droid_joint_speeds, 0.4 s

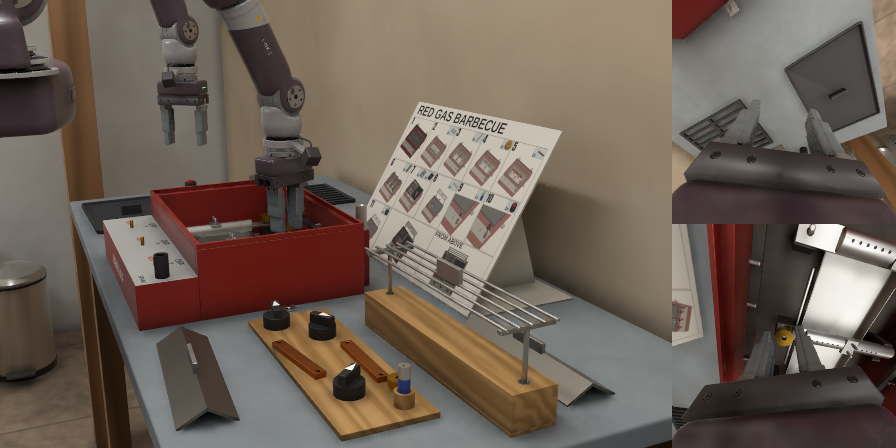R joints -24 61 28 61 0 30 -89, 489 -3 77, 1 0 -100, -92 -40 -1, 32. L joints 30 35 32 90 0 24 21, 399 381 178, -1 -1 -100, -77 64 0, 64. Torso joints 853. Base. Camera 67 -1245 439, 37 89 -27, 92 -39 -2

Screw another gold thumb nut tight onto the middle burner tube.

[0.00, 0.02, 0.00, -0.01, 0.00, -0.01, -2.20, 0.66, 0.00, 0.00, 0.00, 0.00, 0.00, 0.00, 0.00, 0.32, 0.000, 0.000, 0.000, 0.000]
